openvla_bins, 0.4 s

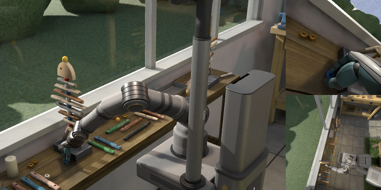R -323 274 1647, -12 93 35, -52 -36 78, 10, tips 13 23 105, 13 55 106, 6 36 63. Base. Camera 957, 0 -91 -42

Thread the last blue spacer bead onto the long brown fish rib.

143 104 106 128 128 128 0 129 135 125 129 121 125 128 128 125 128 128 128
